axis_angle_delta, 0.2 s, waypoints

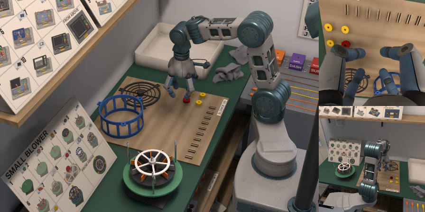R 474 -210 995, -1 1 -100, 61 79 0, 50, tips 0 -32 158, 37 0 158, 0 38 158, -37 0 158. Base. Camera -26 1258 2218, 29 -71 -64, -93 -36 -2

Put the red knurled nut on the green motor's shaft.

position: 0.6 -5.8 -2.8; rotation: -0.08 -0.06 -0.99 6.7; gripper: 4.0; thumb: 0.0 0.7 -0.3; index: -0.9 0.0 -0.3; middle: 0.0 -0.9 -0.3; ring: 0.9 0.0 -0.3
base: 0.0 0.0 0.0
